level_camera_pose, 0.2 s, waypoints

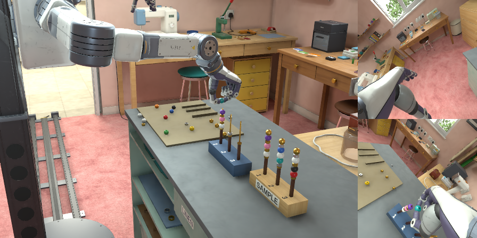R 133 409 1146, 0 100 0, 78 0 62, 4, tips 18 33 106, 18 59 108, 7 45 65, -10 42 58, -22 41 52. L -164 206 1893, 0 100 0, -79 0 -61, 96, tips 15 12 123, 21 -106 124, 4 -106 125, -13 -107 122, -28 -104 102. Base. Camera 591, 0 37 93, 100 0 0
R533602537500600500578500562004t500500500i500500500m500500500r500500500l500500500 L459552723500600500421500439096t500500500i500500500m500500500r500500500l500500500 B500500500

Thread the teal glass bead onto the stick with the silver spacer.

R539599528500600500579500562000t501502499i501495498
